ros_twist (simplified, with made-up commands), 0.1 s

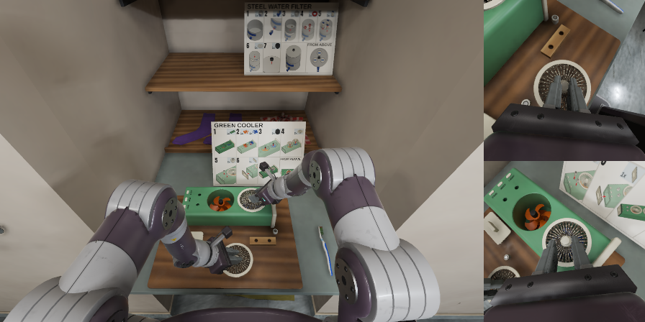R 540 -53 138, 40 47 -78, 77 -64 0, 30. L 336 21 68, 26 -58 -77, -92 -40 -1, 16. Base. Camera 26 0 816, 72 0 -69, 0 -100 0

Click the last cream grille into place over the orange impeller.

right_twist: {linear: {x: -0.174, y: -0.153, z: -0.023}, angular: {x: -0.04, y: -0.01, z: -0.70}}
right_gripper: {position: 0.030}
left_twist: {linear: {x: 0.169, y: 0.055, z: 0.139}, angular: {x: 0.00, y: 0.00, z: 0.17}}
left_gripper: {position: 0.000}
cmd_vel: {linear: {x: 0.000, y: 0.000}, angular: {z: 0.00}}
